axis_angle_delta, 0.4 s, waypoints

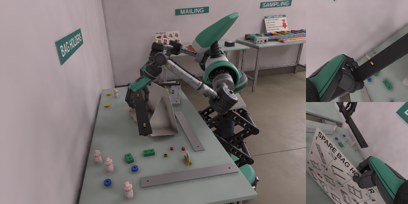R 476 181 279, 0 0 -100, 61 79 0, 0, tips 16 41 123, 21 54 125, 4 51 124, -11 47 120, -27 51 109. L 472 544 319, 1 0 -100, -97 -26 -1, 40, tips 15 -17 125, 21 -72 126, 4 -72 126, -12 -73 121, -28 -67 109. Base. Camera 276 1367 717, 14 -89 -43, -99 -13 -7

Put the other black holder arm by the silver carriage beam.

right position: 3.4 2.6 -1.2; rotation: 0.03 -0.97 -0.24 0.2; thumb: -0.4 3.0 -1.6; index: -0.1 -2.0 -1.0; middle: 0.0 -0.8 -0.5; ring: 0.1 -0.5 -0.3; little: 0.0 0.1 0.0
left position: -0.1 0.0 0.1; gripper: 2.5; thumb: 0.0 -1.8 -0.3; index: 0.0 1.0 -0.2; middle: 0.0 0.5 -0.1; ring: 0.0 0.1 0.0; little: 0.0 0.0 0.0
base: 0.0 0.0 0.0
